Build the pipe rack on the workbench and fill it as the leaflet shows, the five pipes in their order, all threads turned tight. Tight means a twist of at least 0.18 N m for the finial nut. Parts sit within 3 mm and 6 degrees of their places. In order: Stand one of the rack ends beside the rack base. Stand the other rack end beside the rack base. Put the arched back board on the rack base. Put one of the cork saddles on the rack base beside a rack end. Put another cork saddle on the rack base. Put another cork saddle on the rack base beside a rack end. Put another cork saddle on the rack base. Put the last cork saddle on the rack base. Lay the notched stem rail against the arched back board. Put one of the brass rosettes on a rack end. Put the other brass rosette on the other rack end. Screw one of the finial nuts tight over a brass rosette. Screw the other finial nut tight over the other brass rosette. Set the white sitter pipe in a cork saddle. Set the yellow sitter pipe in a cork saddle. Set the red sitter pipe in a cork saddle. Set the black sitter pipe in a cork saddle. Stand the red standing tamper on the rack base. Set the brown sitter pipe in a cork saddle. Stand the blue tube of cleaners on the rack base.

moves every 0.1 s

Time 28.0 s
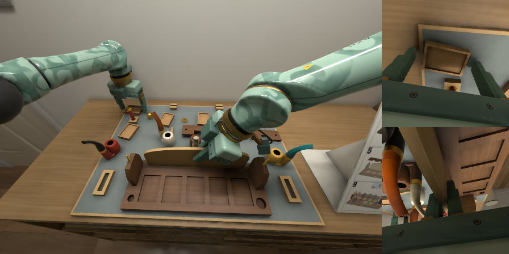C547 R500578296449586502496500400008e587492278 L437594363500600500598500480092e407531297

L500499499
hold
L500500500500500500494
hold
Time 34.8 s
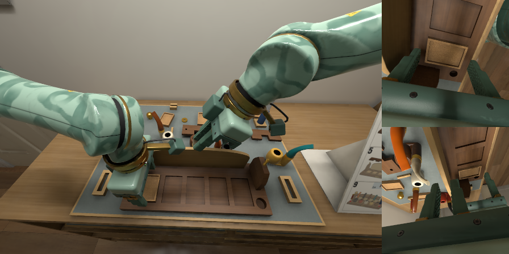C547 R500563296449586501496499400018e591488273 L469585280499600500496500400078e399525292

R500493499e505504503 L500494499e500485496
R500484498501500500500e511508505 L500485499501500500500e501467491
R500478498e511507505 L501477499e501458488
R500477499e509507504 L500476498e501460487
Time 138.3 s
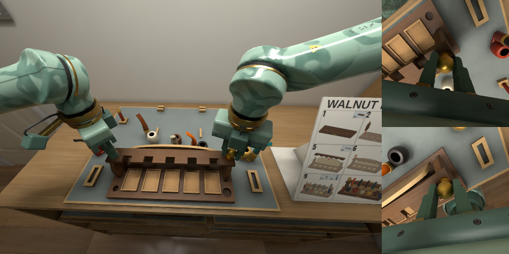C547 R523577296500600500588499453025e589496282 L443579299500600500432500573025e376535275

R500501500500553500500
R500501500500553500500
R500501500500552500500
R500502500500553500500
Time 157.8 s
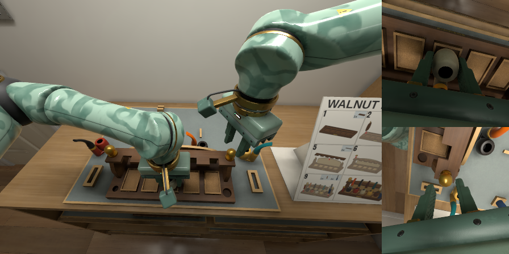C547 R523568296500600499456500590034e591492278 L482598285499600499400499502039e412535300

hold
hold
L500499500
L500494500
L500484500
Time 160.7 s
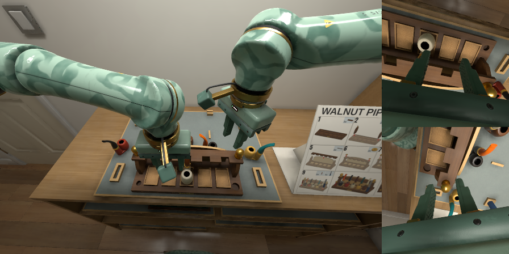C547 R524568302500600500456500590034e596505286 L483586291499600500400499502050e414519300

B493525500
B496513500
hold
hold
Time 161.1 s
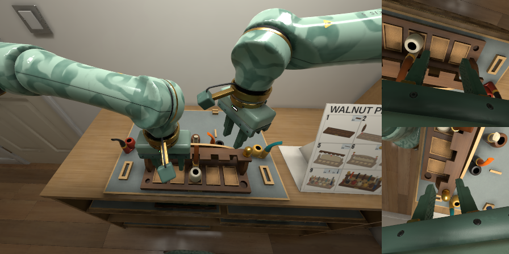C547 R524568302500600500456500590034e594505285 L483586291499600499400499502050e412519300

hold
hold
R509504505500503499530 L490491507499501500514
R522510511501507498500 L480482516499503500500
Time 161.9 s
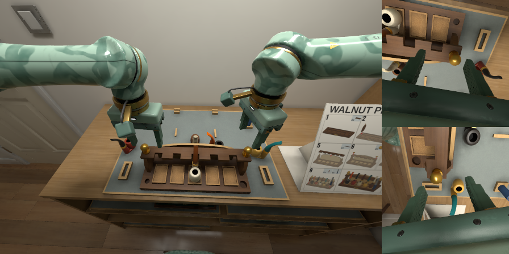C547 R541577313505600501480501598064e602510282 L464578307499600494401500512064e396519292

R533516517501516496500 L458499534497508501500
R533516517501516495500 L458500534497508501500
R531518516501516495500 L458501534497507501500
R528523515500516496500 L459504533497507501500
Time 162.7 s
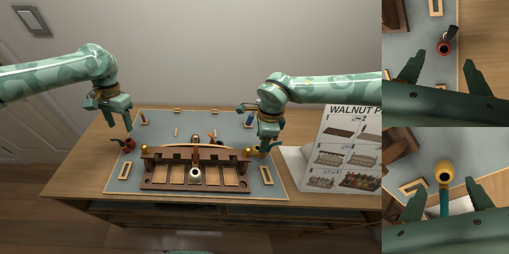C547 R561601323516599495524501597064e606522282 L435592332495599484406500533064e387532287

R500516498500504499500 L499546500499505501500
L501537499499503501500
L501520499
L501506499
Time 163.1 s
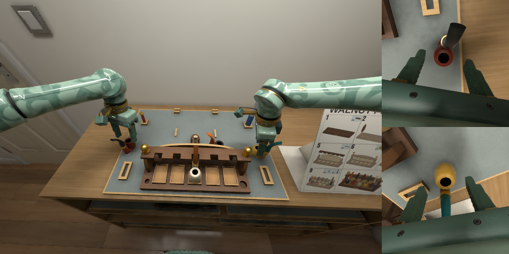C547 R561604323516599495527500596064e605524284 L435605331493598483407500537064e389541289

L501500499501500500500
hold
R500501500 L500501500
R501506500 L500506500500499500500
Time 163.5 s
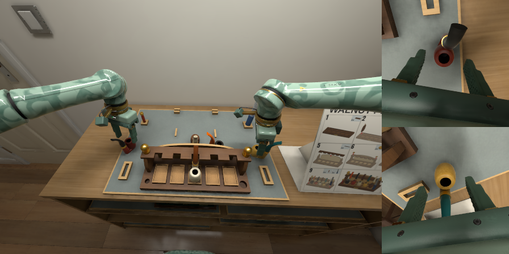C547 R561604323516599495526500596064e605524284 L435605332493598484407500537064e388542289

R502512500500499500500 L501513500500498500500
R501519500 L501518500500498500500
R500522499 L500521500
R500518499 L500518500
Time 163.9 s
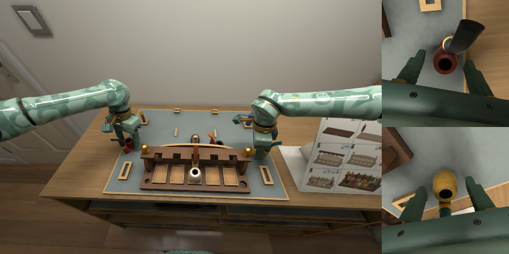C547 R561613323516599495526501597064e604529285 L435614332494598483406500535064e390546289

R500512500 L500512499
R500506499 L500505499
hold
hold
hold
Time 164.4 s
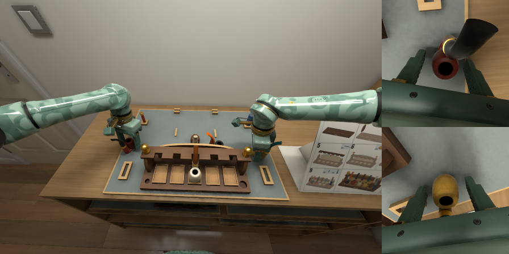C547 R561615323516599495526500597064e604531285 L435616332494598483406500535064e390548289

R500499500500500500460
R500499500500500500460
R500499499500500500460
R500500499500500500490
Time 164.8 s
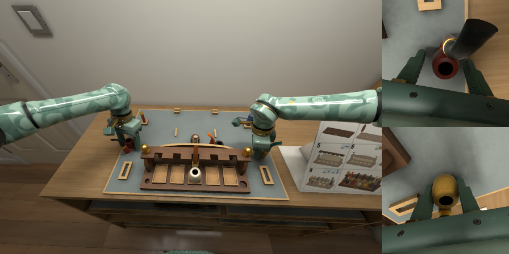C547 R561615323516599495526501597037e604531285 L435616332494598483406500535064e390548289

R500494500500500500490
R500484500500500500490
R500469500
R500455500 L500500499
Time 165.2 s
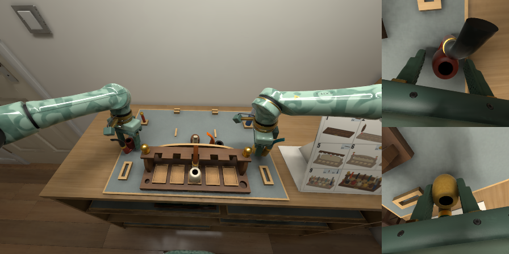C547 R561610323516599495526501597037e605527284 L435616332494598483406500535064e390548288

R500447500
R500445499
R495451496500497500500e499471493
R488462492500493500500e496476495
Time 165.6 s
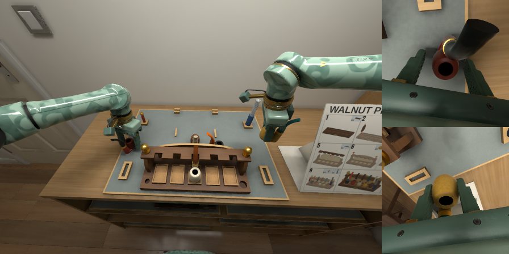C547 R560586323516599496524500597037e606515280 L435616332494598483406500534064e390548289

R484475489500489500500e493483499
R484487489499484500500
R486493490500482500500
R486496490500482500500
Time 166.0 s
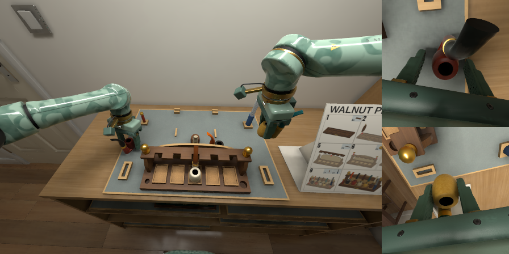C547 R554578318517599500502500600037e604509279 L435616332494598483406500535064e390548288

R486498490500481500500
R486498491500481500500
R487499492500481500500
R488499492500482500500
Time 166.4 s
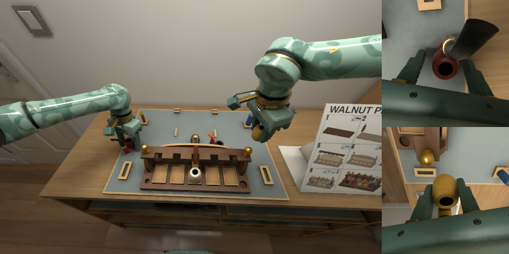C547 R548578314517599504473500596037e602507280 L435616332494598483406500535064e390548288

R488499491500482500500
R488499492500481500500
R488500492500481500500
R488500492500481500500
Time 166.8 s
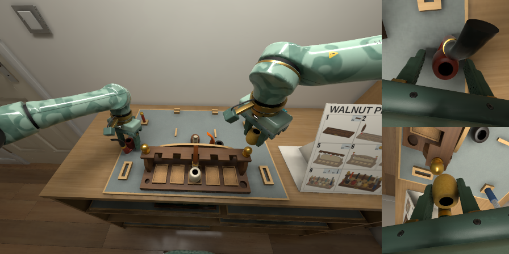C547 R543578311515598509450500586037e600506281 L435616332494598483406500535064e390548289

R488499492500482501500
R488499492500482501500
R488500491500481500500
R488500492500481500500
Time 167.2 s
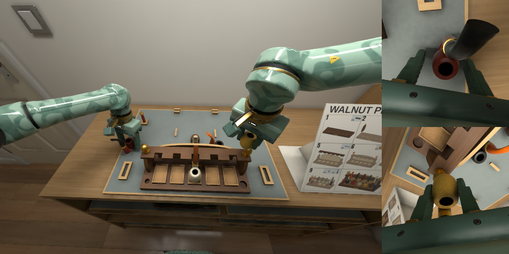C547 R538578308512599513427500569037e599506282 L435616332494598483406500535064e390548289

R488499492500481500500
R488499491500482500500
R488499491500482500500
R487499492500481500500
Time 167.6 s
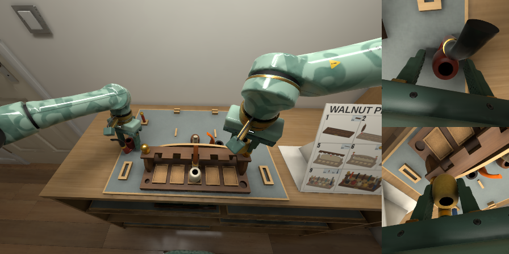C547 R532578304507598516409500542037e597505283 L435616332494598483406500535064e390548289

R487500491500481500500
R487500491500482500500e493495502
R487500491500482500500
R486501490500481500500
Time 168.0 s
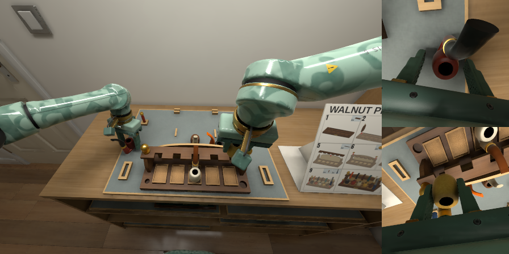C547 R526578300503598517401500514037e594503284 L435616332494598483406500535064e390548289

R485502490500481500500
R485503490500482500500
R484509488500483501500
R482518487500486501500
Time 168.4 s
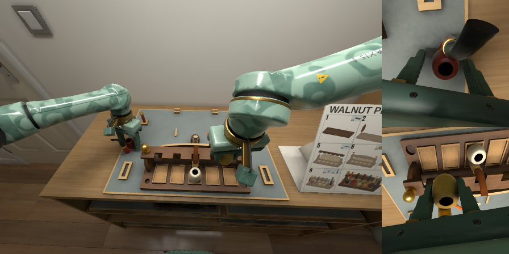C547 R519581296498598517401500486037e589504287 L435616332494598483406500535064e390548289

R486530490500491500500
R492544494500496500500
R498548497
R500542499
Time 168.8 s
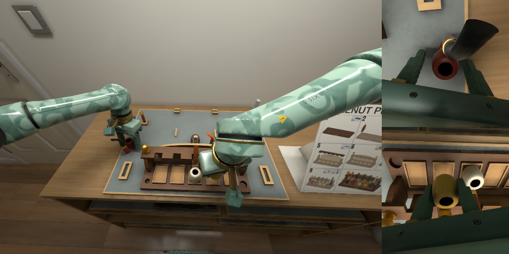C547 R515598293497599517403500478037e583515294 L435616332494598483406500535064e390548288

R500528499e492516506
R500512499
R501501499500500500500
hold
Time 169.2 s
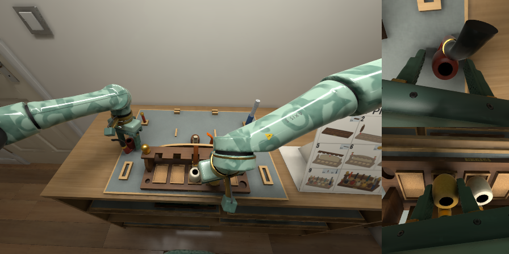C547 R515606293496599517402500478037e581520296 L435617332494598483406500534064e390548289

R500499500
hold
hold
R500500502
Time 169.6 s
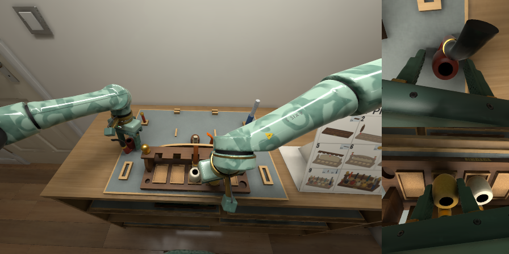C547 R515606293496599517402500478037e581520296 L435617332494598483406500535064e390548289

R500501505501499500500
R501503506502499500500
R501504506
R500506504501500500500
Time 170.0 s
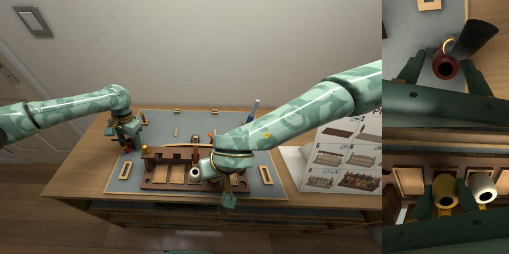C547 R515608296496598518403501477037e581520296 L435617332494598483406500535064e390548289

R500507501501500500500
R500506500
R500505500
hold
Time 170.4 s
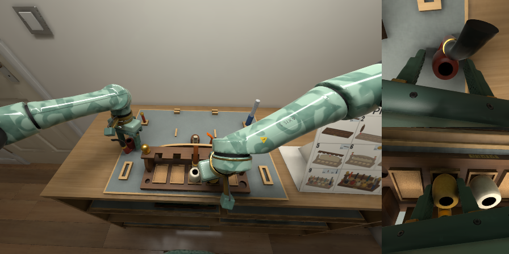C547 R515610296496598519403501477037e580522296 L435617332494598483406500535064e390548289

hold
R500501499500500500513 L500500500500499500460
L500499500500499500460
L500499500500500500460
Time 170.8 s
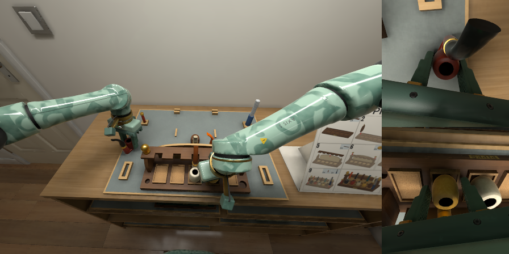C547 R515611296496598519403501477050e580523296 L435617332494598483406500534039e390548289

L500499499501500500490
R500497500 L500498499500500500490
R500488500 L500489500500500500490
R500477500500499500500 L500477500
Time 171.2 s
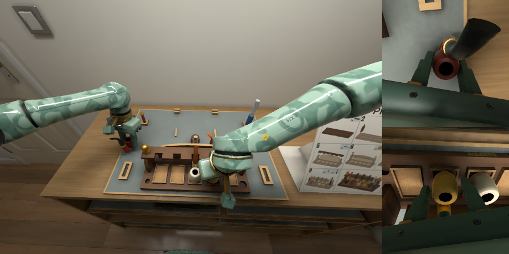C547 R515607296496598519403501477050e581521296 L435613332494598484406500534039e390547288

R500467499499495500500 L501462499
R500463499499490500500 L500451499
R499466499498486499500 L501446499e497467501
R499472499498483499500 L502447498
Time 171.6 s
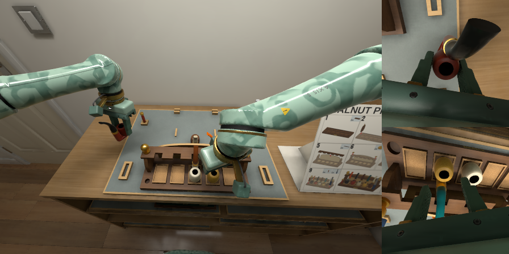C547 R515592296494598516408501461050e585511292 L435592332494599484406500534039e388536288

R499476500498481499500 L507456495499496500500
R500477502498481499500 L512467491499491500500
R500479505498482498500 L514481489499487500500
R500482509498482498500 L512490491500483500500
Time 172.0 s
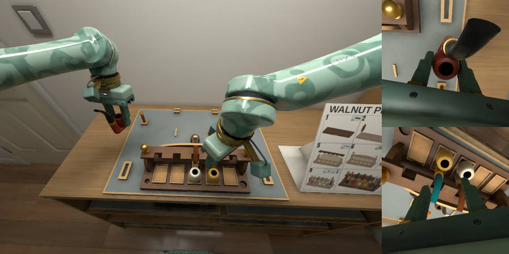C547 R515583297492599512421501439050e588505288 L439580329496598483402500522039e388526288

R499486513498481498500 L511495492500482499500
R500490516498481498500 L511496492500482499500
R500494517498482498500 L511497493500482500500
R500496518499481498500 L510498493500481500500
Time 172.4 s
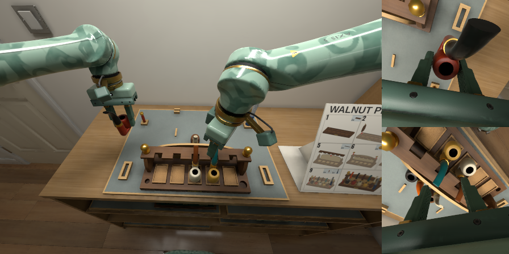C547 R515578304492600505444500417050e587503288 L445579325501599483400500490039e388523288

R500498518499481498500 L510499493500481499500
R500499518499481497500 L510499493500482499500
R501501519499481497500 L509499493499482500500
R501502520500482498500 L509499493499482500500
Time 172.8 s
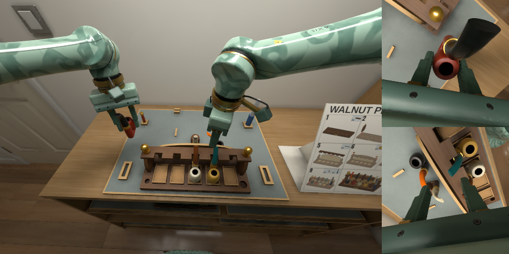C547 R515578312494600502467500406050e584504289 L448579322506598484406500466039e388522287

R501503520500482498500 L509499494500482500500
R500505520500482497500 L508499494500482500500e498494497
R500508521500481497500 L508499494500482499500e497493496
R501510520500482497500 L509499494500482499500
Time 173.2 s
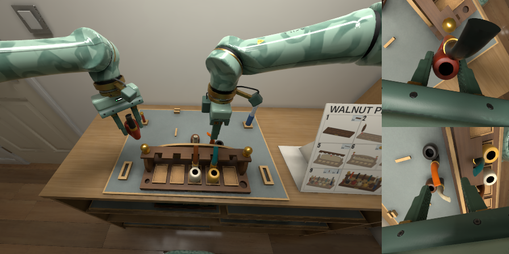C547 R515580321498600500495500400050e579506292 L452578320511598486419500441039e387519286

R501513516500485498500 L509499494500482500500
R500515511501489499500 L508499494500482500500
R500510505501494499500 L508499493500482500500
R500503501 L508499494500481500500
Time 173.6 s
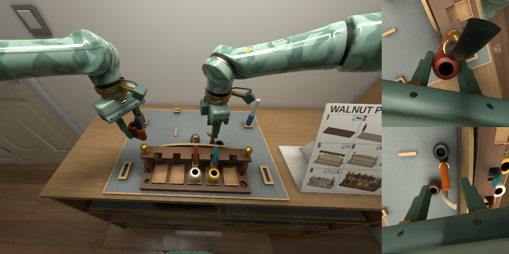C547 R515586327500600500512500401050e576509294 L456578316514599490442500418039e386517285

L508499494500482499500
L508499494500482499500
L508499494499482500500
L508499494499482500500
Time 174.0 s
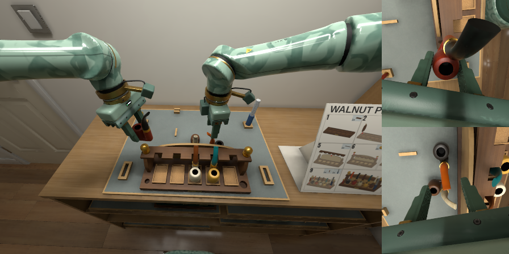C547 R515586327500600500512500401050e576509294 L460578314517598494467500406039e387515284

L508499494500482500500
L507499494500482500500
L507499494500482499500
L508499494500481499500e503488498
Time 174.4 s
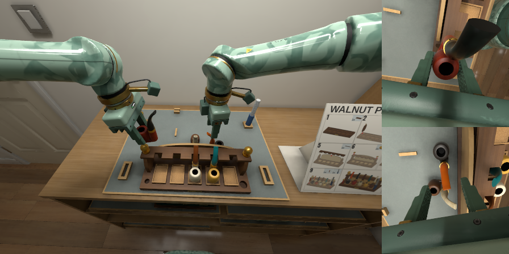C547 R515586327500600500512500401050e576509294 L463578312518598499495500400039e387513284

L508500493500481500500e505489500
L508499494500482500500e506491501
L507499494500482500500
L507499494500482500500
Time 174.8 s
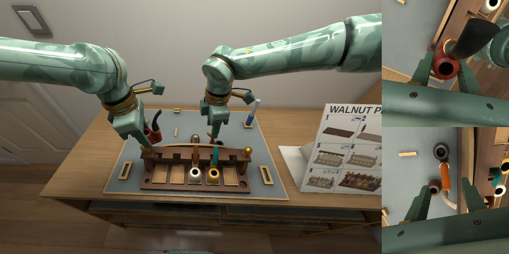C547 R515586327500600500512500401050e576509294 L466579309517598505524501403039e390508284

L508500493500482499500
L508499493500482499500
L508499493499481500500
L508499493499482500500
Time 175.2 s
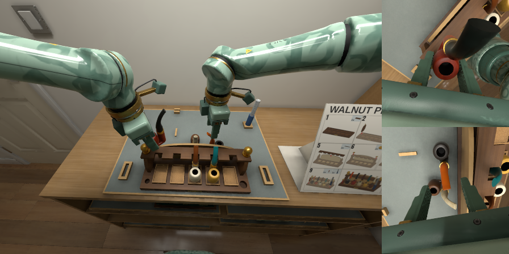C547 R515586327500600500512500401050e576509294 L470578307515598509550500414039e393504285

L508499493500482500500
L508499493500482500500
L508499492500482500500
L508499493500481499500
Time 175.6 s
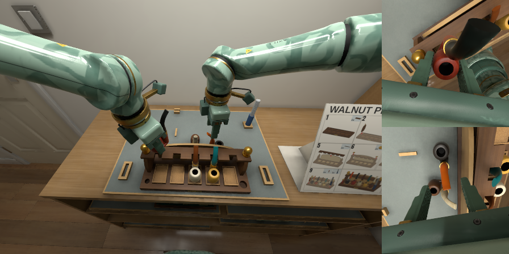C547 R515586327500600500512500401050e576509294 L473578304512598513572500431039e399498285

L509500493500481499500
L509500492499482500500
L509500492499482500500
L509500492500482499500
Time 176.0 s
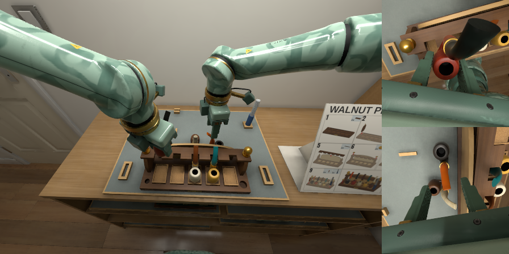C547 R515586327500600500512500401050e576509294 L476579301508598515587500451039e407492286

L509501491500482499500
L510502491500482500500e526484498
L510503491500482500500
L511505491500482500500
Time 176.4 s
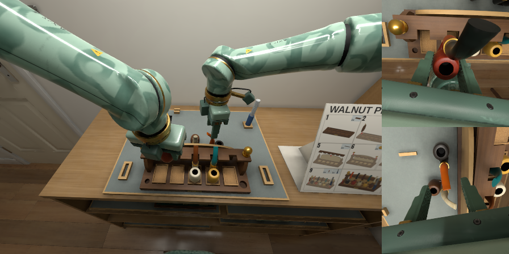C547 R515586327500600500512500401050e575509294 L481580297503598518598500481039e418485285

L512513489499485500500
L513523489499488499500
L509537493500493499500
L504544497
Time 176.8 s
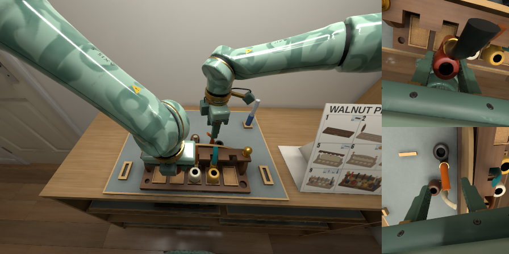C547 R515586327500600500512500401050e575509294 L485591294501598517600500496039e432487289

L501529498
L500509499
L499500499
hold
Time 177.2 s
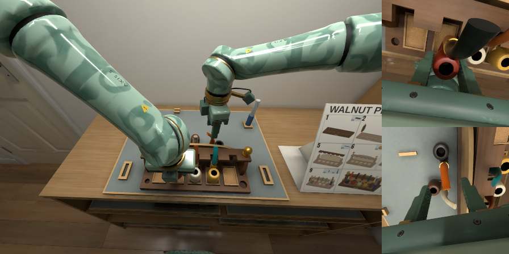C547 R515586327500600500512500401050e576509294 L485598293501598518600500496039e436491292

L500502500
L500515500
L500526499
L500518499
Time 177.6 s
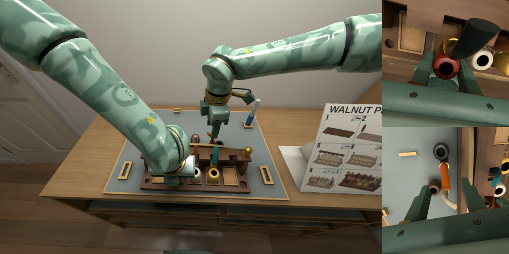C547 R515586327500600500512500401050e576509294 L485606293501598517600500496039e438496295

L500506500
hold
L500499499
R500500500500500500489
